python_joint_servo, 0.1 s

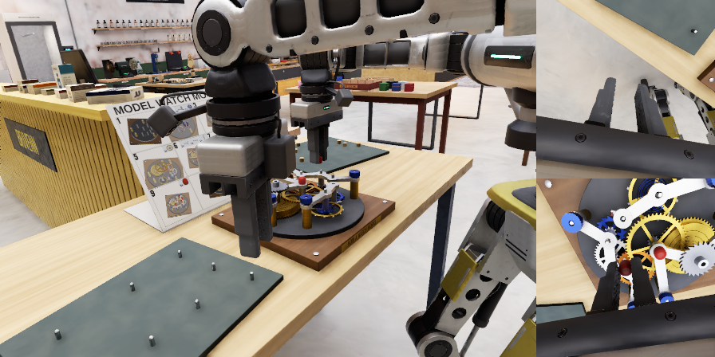R joints 91 38 -87 110 -88 93 121, 404 -122 131, 0 0 -100, 75 66 0, 15. L joints 111 41 -113 77 -72 85 9, 528 264 167, 0 0 -100, -40 -92 0, 24. Torso joints 424. Base. Camera 506 600 363, 1 -93 -36, -100 1 -7
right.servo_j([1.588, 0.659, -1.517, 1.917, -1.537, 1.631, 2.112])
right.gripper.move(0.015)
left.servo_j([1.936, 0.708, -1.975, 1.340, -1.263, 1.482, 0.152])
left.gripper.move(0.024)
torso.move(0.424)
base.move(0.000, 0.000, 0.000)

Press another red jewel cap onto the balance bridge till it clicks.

right.servo_j([1.582, 0.494, -1.518, 1.847, -1.546, 1.625, 2.206])
right.gripper.move(0.000)
